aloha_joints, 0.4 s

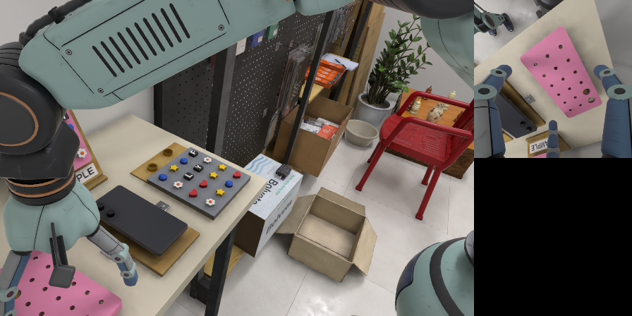R joints -52 49 70 -7 57 9, 365 497 58, -1 0 -100, 69 73 -1, 140, tips 0 -78 146, 68 39 147, -68 39 147. Torso joints 277. Base. Camera 71 549 464, 52 -60 -60, -67 -73 15
[-0.913, 0.847, 1.218, -0.119, 1.002, 0.163, 0.99, 0.000, -0.078, 0.146, 0.068, 0.039, 0.147, -0.068, 0.039, 0.147, 0.277, 0.000, 0.000, 0.000]

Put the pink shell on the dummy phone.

[-0.917, 0.876, 1.163, -0.117, 1.028, 0.111, 0.99, 0.000, -0.078, 0.146, 0.067, 0.039, 0.146, -0.068, 0.039, 0.146, 0.277, 0.000, 0.000, 0.000]
